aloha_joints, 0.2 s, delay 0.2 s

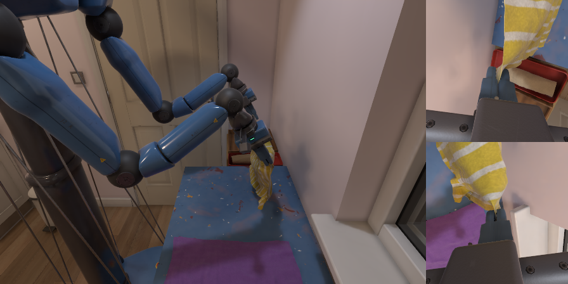R joints -22 20 102 -7 -91 -72, 610 -34 1117, 51 7 -86, 86 0 51, 2. L joints 16 18 104 12 -94 -103, 609 319 1109, 49 -8 -87, -87 0 -49, 5. Torso joints 839. Base. Camera 494 -612 1504, -7 87 -48, 100 6 -5
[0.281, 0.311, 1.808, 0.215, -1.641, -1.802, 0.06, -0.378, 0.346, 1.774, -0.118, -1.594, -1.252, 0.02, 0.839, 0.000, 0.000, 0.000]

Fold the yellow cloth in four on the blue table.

[0.279, 0.312, 1.810, 0.208, -1.638, -1.802, 0.05, -0.375, 0.344, 1.760, -0.118, -1.582, -1.252, 0.03, 0.839, 0.000, 0.000, 0.000]
